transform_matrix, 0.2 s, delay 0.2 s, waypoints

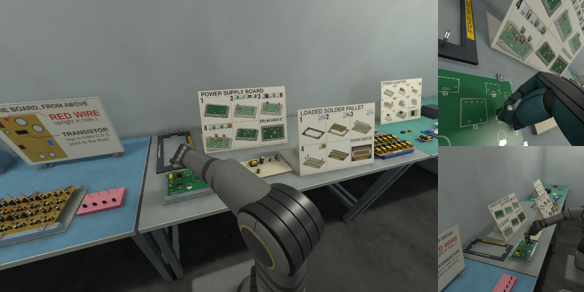R 471 72 52, 2 -3 -100, 72 -69 4, 2, tips 13 30 105, 13 50 106, 6 37 55. Base. Camera 24 136 528, 78 -21 -59, -26 -97 0
matrix: 0.690 0.724 0.020 0.471 0.724 -0.689 -0.030 0.072 -0.008 0.035 -0.999 0.052; gripper: 0.002; thumb: 0.013 0.030 0.105; index: 0.013 0.050 0.106; middle: 0.006 0.037 0.055
base: 0.000 0.000 0.000

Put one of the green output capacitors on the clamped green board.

matrix: 0.690 0.724 0.019 0.470 0.724 -0.689 -0.030 0.072 -0.009 0.035 -0.999 0.050; gripper: 0.000; thumb: 0.014 0.038 0.103; index: 0.014 0.042 0.103; middle: 0.005 0.037 0.054
